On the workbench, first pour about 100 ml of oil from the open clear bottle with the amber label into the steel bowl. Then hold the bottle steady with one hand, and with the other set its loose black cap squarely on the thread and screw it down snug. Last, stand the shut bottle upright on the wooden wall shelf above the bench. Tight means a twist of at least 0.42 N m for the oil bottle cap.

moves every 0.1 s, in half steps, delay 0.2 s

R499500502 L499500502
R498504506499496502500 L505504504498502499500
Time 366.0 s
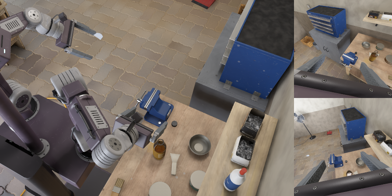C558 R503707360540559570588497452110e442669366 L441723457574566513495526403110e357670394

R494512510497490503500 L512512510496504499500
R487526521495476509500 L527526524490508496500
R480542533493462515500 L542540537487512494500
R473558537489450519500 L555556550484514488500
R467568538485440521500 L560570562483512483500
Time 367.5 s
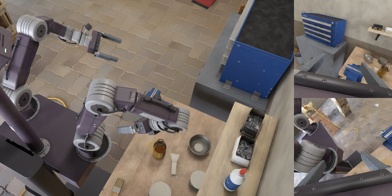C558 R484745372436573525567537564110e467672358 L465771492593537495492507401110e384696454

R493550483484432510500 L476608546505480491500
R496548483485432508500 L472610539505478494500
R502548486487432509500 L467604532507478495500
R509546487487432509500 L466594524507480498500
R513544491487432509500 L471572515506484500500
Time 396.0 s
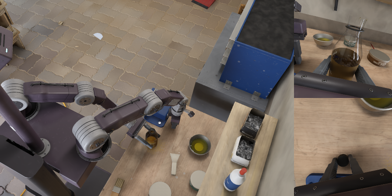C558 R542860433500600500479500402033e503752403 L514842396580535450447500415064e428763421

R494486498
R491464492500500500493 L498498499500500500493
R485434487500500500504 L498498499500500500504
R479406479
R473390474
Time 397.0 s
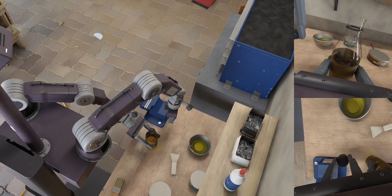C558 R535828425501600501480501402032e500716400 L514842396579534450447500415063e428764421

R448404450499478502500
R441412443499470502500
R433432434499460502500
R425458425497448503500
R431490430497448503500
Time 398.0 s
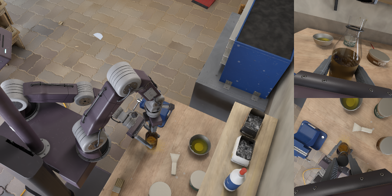C558 R508806400500600500534500406032e481682383 L514842396579535450447500415063e428764421

hold
hold
R497504500501500498490
R500510500
R500510500500500500500
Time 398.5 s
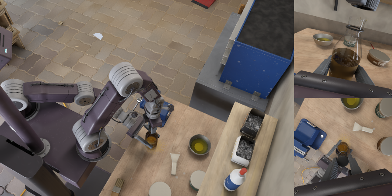C558 R508807399500600500535500406032e482683383 L514842396579535450447500415063e428764421

R499508502
R496508499
R496508499
R497508497
R498508499
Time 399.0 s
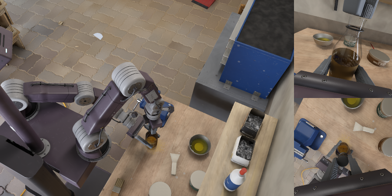C558 R508810400500600500535500406032e484685384 L514842396579535450447500415063e428764421

R497508500
R497506500
hold
hold
hold
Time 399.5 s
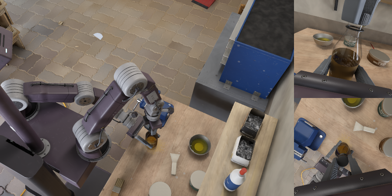C558 R508813400500600500535500406032e486687385 L514842396579535450447500415063e428764421

R496500499500522500500
R497500500500548500500
R498498499500578500500
R498498499500600500500
R496498499498610499500
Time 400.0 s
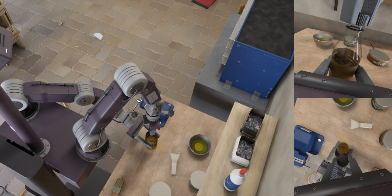C558 R508813400500600500513500401032e486687385 L514842396579535450447500415063e428763421

R496498499498612499500
R496498499500614500500
R498498499500614500500
R498498499498612499500
R497498497498612499500
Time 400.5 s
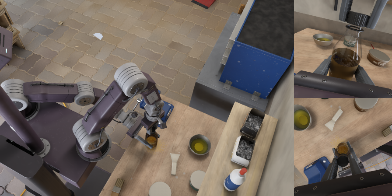C558 R508813400500600500423500436032e486687385 L514842396579535450447500415063e428764421

R496498499498614499500
R496498499500614500500
R497498497499614502500
R497498497499614502500 L497498500
R497498497499614502500
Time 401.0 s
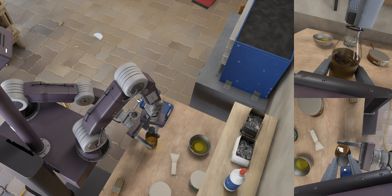C558 R509813400500600501405500532032e486687386 L514842396580534450447500415063e428764421

R494498498497612500500
R494498498497612500500
R496498499500614500500
R496498499500614500500
R497498497499614502500
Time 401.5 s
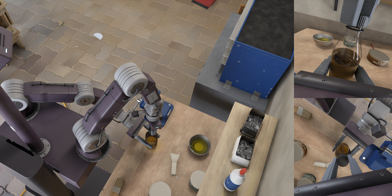C558 R509813400501600500478500597032e486687386 L514842396579534450447500415063e428764421

R496498499499614502500
R496498499500612500500
R494498498500606500500
R496498499500598500500
R496498499500586500500
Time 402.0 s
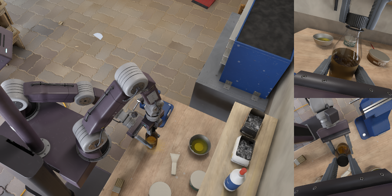C558 R509814400500600500571500570032e486687386 L514842396579534450447500415063e428764421

R497498500500574500500
R498496499500564500500 L497498500501496498504
R498496499500556500500
R498498499501536498500 L500498500
R499498502501518498500
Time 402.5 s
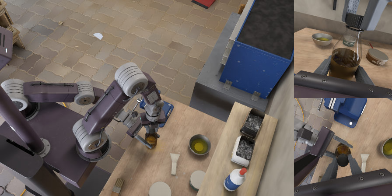C558 R508814400500600500599500516033e486687386 L514842396578535448445500416062e428764421

L502498501500494497500
hold
L499498502
hold
hold
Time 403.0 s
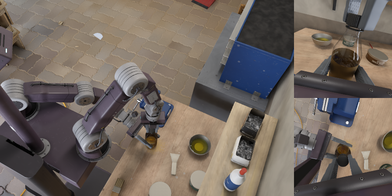C558 R508814400500600500600500503032e486687386 L514842396578534448445500417062e428764421

hold
R498498499501504498528 L500498500501494498535
hold
hold
R497496497500504500500
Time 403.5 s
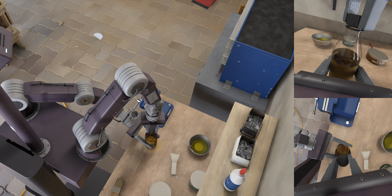C558 R508814400500600500600500503032e486687386 L514842396578535448445500417062e428764421

hold
R497498500
R497500500497498500500 L490494505
R496500499493494499500 L475488513
R496500499486490498500 L458482524
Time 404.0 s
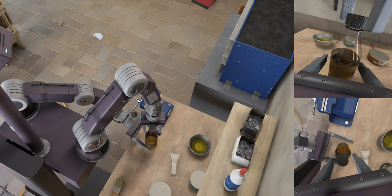C558 R509814400500600500600500501060e486687386 L514842396580534450447500415097e428764421

R494500498476484498500 L442474534
R497500497464478496500 L431470541
R500498494457474492500 L424470542499500502500
R501496496457476489500 L416480539493496508500
R501496496459478489500 L404498531487490518500
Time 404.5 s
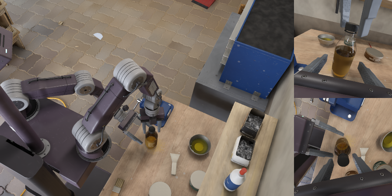C558 R508814399503598479599500515060e485690393 L501836404580535451448500415097e428753429

R500496494468482491500 L399514522482486527500
R498496496480488493500 L406518511482486530500
R498498496488494495500 L425516504486488525500
L449512498490492518500
R498498499 L470508498494496510500
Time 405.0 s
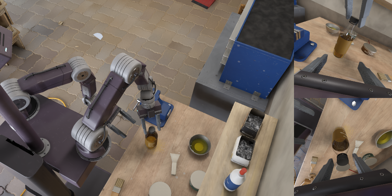C558 R509814399515587453595500530060e481698406 L478837412578544455459481411097e423744440

L486502498496498505500
hold
L498498499
hold
hold
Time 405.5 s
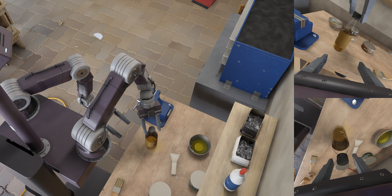C558 R509814398515587452595500531060e480698407 L473839412576548456464475410097e422743442

hold
R498498499500500500460
R497498500500500500460
R496498499500500500460
R496498499500500500490
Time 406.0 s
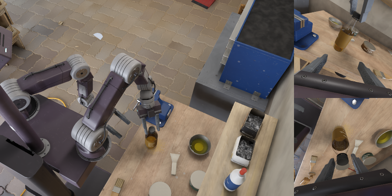C558 R509814398515587452595500531036e480698407 L473839412576548456464475410097e422743442

R497492497500500500490
R497482497500500500490
R497462497
R497440497
R498418496
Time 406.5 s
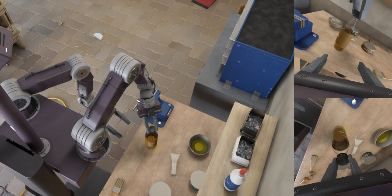C558 R509812398515587453595500531032e480697406 L473839412576548456464475410097e422743442

R501402490
R504396480
R509398471
R513402464
R515404458
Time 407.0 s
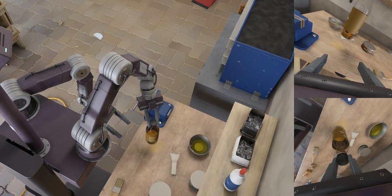C558 R510789396515587453595500531032e473684395 L473839412576547456463475410097e422743442

R518406452
R522408447
R524412444
R524416442498498499500
R527420438498496499500
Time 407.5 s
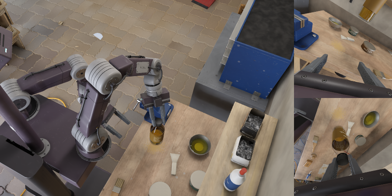C558 R515764384515587453595500531032e465674379 L473839412576547456463475410097e422743442

R529422435498492499500
R532422432498488499500
R533424431497482497500
R535428429497476497500
R537432429498472499500
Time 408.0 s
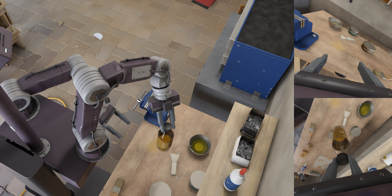C558 R523744367518587455593500537032e458670367 L473839412576548456463475410097e422743442

R540436429498470499500
R542440430498466499500
R543446434497464497500
R542452439497464497500
R540458442498464499500
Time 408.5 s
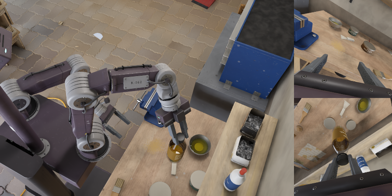C558 R532729350529587461581500558032e451669361 L473839411576547456463475410097e422743443

R540464445498462499500
R539468449498462499500
R539472452498464499500
R536474455498464499500
R535478456498464499500
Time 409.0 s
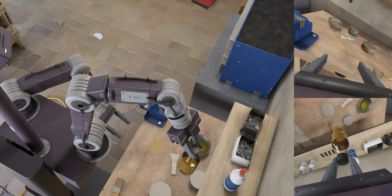C558 R544719333541587473555500584032e453669359 L473839411576548456464475410097e422743443

R535482459498464499500
R537486460498464499500
R538490462500464497500
R539494465500464497500
R541508464498468499500
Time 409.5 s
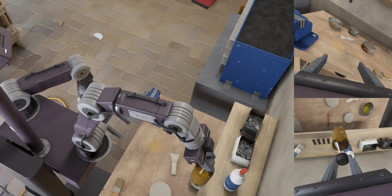C558 R553715323547587486528500596032e463671354 L473839411576548456464475410097e422743443

R549528465498474499500
R542538473498484499500
R522536487498492499500
R503526497
R495512503
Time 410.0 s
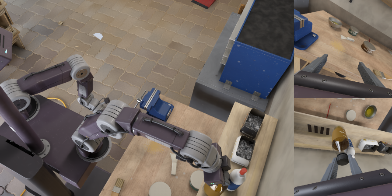C558 R565719314550587499503500600032e477678343 L473839411576548456464475410097e422743443

R492504503
R496504502
hold
hold
hold
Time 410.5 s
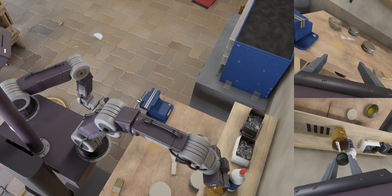C558 R566723313551586499502501600032e476678344 L473839412576547456464475410097e422743443

R496504502502500501534
hold
hold
hold
hold
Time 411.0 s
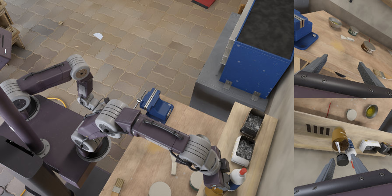C558 R566723313550586499502500600064e477678343 L473839411576548456464475410097e422743443

R493492502
R487482502
R479466500
R470452501
R463440500
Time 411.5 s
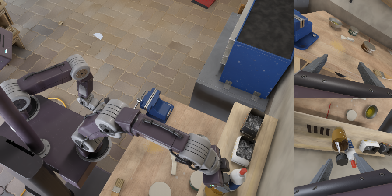C558 R565721313550587499502500600066e476678344 L473839411576548456464475410097e422743443

R460434500
R457432500
R460434500
R467446501
R476462500
